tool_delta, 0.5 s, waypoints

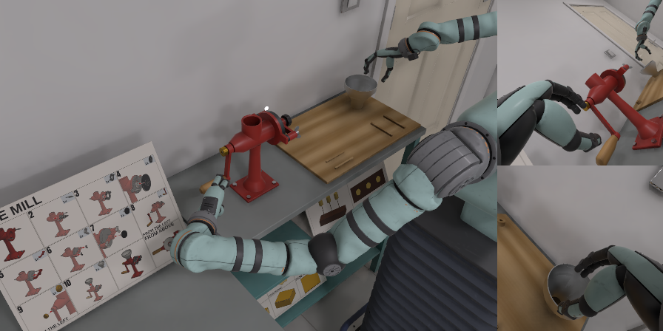R 425 798 1351, -25 96 -9, -79 -15 60, 49, tips 12 9 105, 20 70 106, 5 71 105. L -59 787 774, 15 64 75, -11 77 -63, 42, tips 13 -12 104, 20 -66 105, 6 -67 105. Base. Camera 1779, 0 67 75, 100 0 0

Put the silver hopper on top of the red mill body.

R467496512482483467501t500500500i500500500m500500501 L500500500t500500500i500500500m500500500 B500500500
